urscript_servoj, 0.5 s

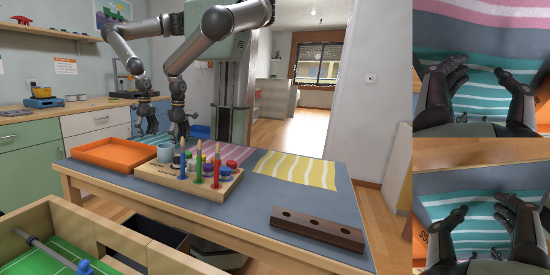R joints 79 38 -124 115 -54 -24 -28, 364 -189 26, 1 1 -100, -99 -16 -1, 48, tips 0 -34 145, 23 32 146, 0 32 146, -23 32 146. L joints 76 6 -120 104 -63 -21 16, 338 3 23, 1 1 -100, 99 17 1, 48, tips 0 34 145, 23 -32 147, 0 -32 146, -23 -32 147. Torso joints 848. Base. Camera 1027 662 318, -77 -56 -29, -59 80 2
servoj([1.3837, 0.6668, -2.1671, 2.0039, -0.9475, -0.4244, -0.4826]) # right
rq_move(158) # right
set_thumb([0.000, -0.034, 0.145]) # right
set_index([0.023, 0.032, 0.146]) # right
set_middle([0.000, 0.032, 0.146]) # right
set_ring([-0.023, 0.032, 0.146]) # right
servoj([1.3277, 0.1007, -2.0950, 1.8082, -1.0924, -0.3719, 0.2868]) # left
rq_move(158) # left
set_thumb([0.000, 0.034, 0.145]) # left
set_index([0.023, -0.032, 0.147]) # left
set_middle([0.000, -0.032, 0.146]) # left
set_ring([-0.023, -0.032, 0.147]) # left
set_torso([0.848])
set_base([0.000, 0.000, 0.0000])

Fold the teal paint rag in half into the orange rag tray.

servoj([1.3661, 0.6688, -2.1582, 1.9922, -0.9446, -0.4318, -0.4951]) # right
rq_move(157) # right
set_index([0.023, 0.032, 0.147]) # right
set_middle([0.000, 0.032, 0.147]) # right
set_ring([-0.023, 0.032, 0.147]) # right
servoj([1.3202, 0.0996, -2.0998, 1.7973, -1.0839, -0.3751, 0.2771]) # left
set_middle([0.000, -0.032, 0.147]) # left
set_base([0.000, 0.000, 0.0003])
